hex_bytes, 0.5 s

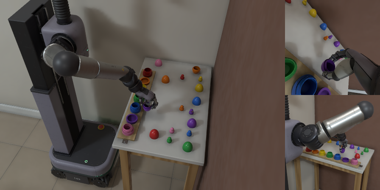R 25 906 860, 0 100 0, 96 0 -27, 36, tips 12 14 104, 20 61 105, 6 62 106, -9 34 49. Base. Camera 1796, 0 70 72, 100 0 0

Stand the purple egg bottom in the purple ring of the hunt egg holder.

5F55DB8647FF80879CBCB8008008008008008008008008008008107F1800800800
